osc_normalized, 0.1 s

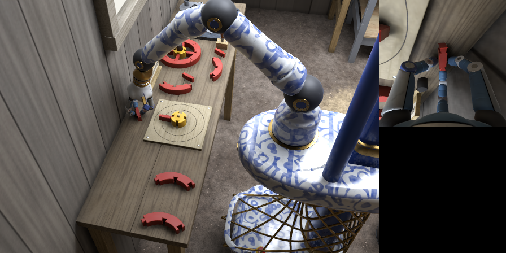R 624 -50 21, 22 0 -97, 97 3 22, 25, tips 0 -20 147, 18 11 147, -17 10 146. Base. Camera 173 880 1047, 17 -65 -74, -97 -24 -2

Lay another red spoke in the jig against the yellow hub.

[0.000, 0.000, 0.000, 0.000, 0.000, 0.000, 0.73, 0.000, 0.032, 0.000, -0.029, -0.017, 0.000, 0.025, -0.013, 0.000, 0.000, 0.000, 0.000]
